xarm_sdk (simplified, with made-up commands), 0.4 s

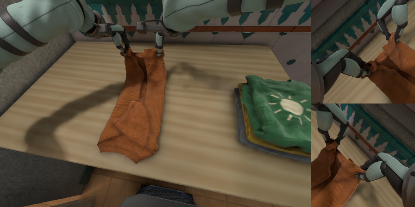R 659 82 890, 3 20 -98, 97 22 8, 1, tips 13 29 105, 18 42 105, 2 43 106. L 656 200 890, 5 -17 -98, -98 19 -9, 0, tips 14 -29 105, 18 -43 106, 5 -41 105. Base. Head 10 33. Camera 289 17 1125, 53 14 -83, 16 -99 -7
right.set_servo_cartesian([658.8, 82.0, 890.2, 175.4, -10.8, 103.7])
right.set_gripper_position(7)
right.move_thumb(12.8, 29.0, 105.2)
right.move_index(17.8, 41.8, 105.4)
right.move_middle(2.1, 42.8, 105.8)
left.set_servo_cartesian([656.2, 199.8, 889.6, -175.0, -9.1, -101.8])
left.set_gripper_position(3)
left.move_thumb(13.5, -29.2, 105.4)
left.move_index(18.4, -42.7, 105.7)
left.move_middle(4.9, -41.4, 105.3)
base.move(0.0, 0.0, 0.0)
head.move(10.0, 33.0)

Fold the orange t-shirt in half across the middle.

right.set_servo_cartesian([623.2, 80.6, 921.2, 171.0, -11.2, 105.6])
right.set_gripper_position(0)
right.move_thumb(17.0, 64.5, 86.6)
right.move_index(14.9, 18.9, 92.5)
right.move_middle(4.4, 31.4, 99.2)
left.set_servo_cartesian([620.5, 198.7, 921.2, -171.2, -8.0, -101.4])
left.set_gripper_position(0)
left.move_thumb(17.1, -65.5, 86.0)
left.move_index(14.0, -18.3, 91.2)
left.move_middle(4.0, -30.5, 98.4)
